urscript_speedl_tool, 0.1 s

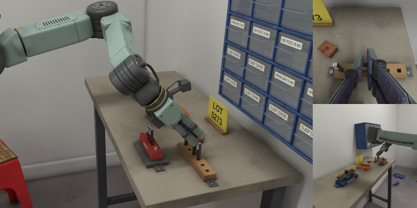R 110 429 790, 66 72 23, 33 0 -94, 6. Base. Camera 508, 1 40 92, 100 -3 0

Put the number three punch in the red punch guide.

speedl(in_tool([0.073, 0.000, -0.082, 0.00, 0.00, 0.00]), a=5)
rq_move(255)
set_base([0.000, 0.000, 0.00])
